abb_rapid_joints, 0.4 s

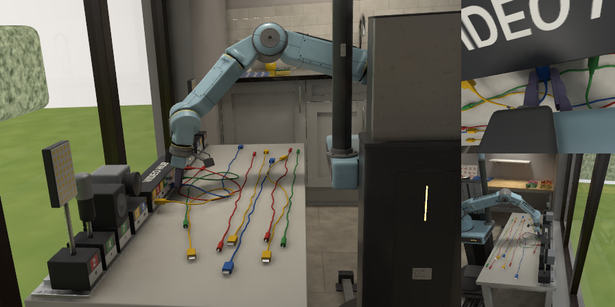R joints -91 66 21 72 -46 43 24, -66 660 42, 0 20 -98, 100 -1 0, 18. Torso joints 519. Base. Camera -1315 292 469, 95 16 -26, 14 -99 -6
MoveAbsJ [-90.7,65.6,20.7,72.1,-46.2,42.9,24.2], vmax, fine, tool0;
g_MoveTo 17.5;
Set_torso [519.2];
Set_base [0.0,0.0,0.0];

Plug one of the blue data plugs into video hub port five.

MoveAbsJ [-90.8,67.1,21.0,68.6,-46.3,44.7,22.1], vmax, fine, tool0;
g_MoveTo 0.3;
